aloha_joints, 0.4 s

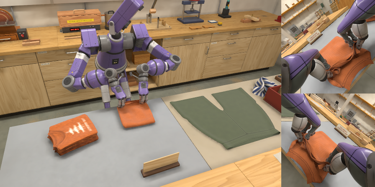R joints 75 37 -55 127 30 -90 53, 475 -65 847, 1 1 -100, 97 25 1, 1, tips 16 36 125, 21 52 126, 4 54 125, -13 48 122. L joints 90 43 -73 127 35 -82 64, 478 70 847, 2 0 -100, -97 24 -2, 0, tips 17 -37 124, 21 -52 126, 9 -52 125, -12 -47 122. Torso joints 362. Base. Camera 1527 -324 1721, -76 28 -58, 33 94 2
[1.578, 0.752, -1.272, 2.213, 0.614, -1.438, 1.125, 0.00, 0.017, -0.037, 0.124, 0.021, -0.052, 0.126, 0.009, -0.052, 0.125, -0.012, -0.047, 0.122, 1.304, 0.639, -0.965, 2.219, 0.518, -1.579, 0.920, 0.02, 0.016, 0.036, 0.125, 0.021, 0.052, 0.126, 0.004, 0.054, 0.125, -0.013, 0.048, 0.122, 0.362, 0.000, 0.000, 0.000]

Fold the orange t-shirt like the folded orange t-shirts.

[1.554, 0.752, -1.283, 2.200, 0.584, -1.416, 1.125, 0.00, 0.022, -0.080, 0.099, 0.018, -0.023, 0.111, 0.005, -0.040, 0.118, -0.012, -0.047, 0.122, 1.280, 0.642, -0.977, 2.211, 0.491, -1.553, 0.920, 0.00, 0.022, 0.082, 0.098, 0.018, 0.024, 0.111, 0.005, 0.041, 0.118, -0.013, 0.047, 0.122, 0.362, 0.000, 0.000, 0.000]
